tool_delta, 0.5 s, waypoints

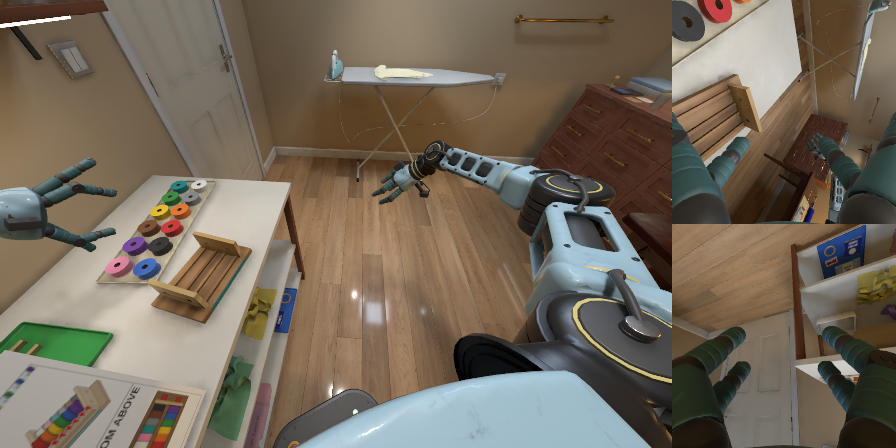R 167 498 614, -54 79 30, -49 0 -87, 66, tips 18 -41 131, 19 41 131, -19 41 131, -19 -41 131. L -481 320 333, 40 58 71, 28 -82 50, 112, tips 19 92 116, 19 -92 115, -19 -42 131, -19 41 132. Base. Camera 1362, 0 74 68, 100 0 0

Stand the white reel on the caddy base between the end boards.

R499501500500500500501t500500500i500500500m500501500r500499499 L500499499500500500500t500500500i500501501m500500500r500500500 B505493515
